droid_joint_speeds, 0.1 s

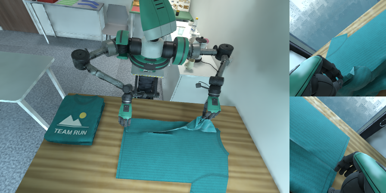R joints 99 50 -103 120 -133 69 -99, 501 -120 70, -1 0 -100, 100 0 -1, 39, tips 15 20 124, 21 74 125, 4 74 125, -12 75 122, -27 77 109. L joints 10 98 -1 122 74 -56 41, 483 349 171, 1 0 -100, -100 -2 -1, 0, tips 17 -47 121, 22 -58 126, 3 -54 124, -13 -51 122, -27 -53 109. Torso joints 223. Base. Camera 926 -80 829, -64 6 -76, -2 99 10

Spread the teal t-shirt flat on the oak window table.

[0.00, -0.01, 0.00, -0.01, 0.01, 0.00, 0.00, 0.59, 0.000, 0.000, 0.000, 0.000, 0.000, 0.000, 0.000, 0.000, 0.000, 0.000, 0.000, 0.000, 0.000, 0.000, 0.000, 0.58, 0.36, -0.68, 0.14, 0.25, 0.30, 0.02, 1.00, 0.000, 0.000, 0.000, 0.000, 0.000, 0.000, 0.000, 0.000, 0.000, 0.000, 0.000, 0.000, 0.000, 0.000, 0.000, -0.001, 0.000, 0.000, 0.00]
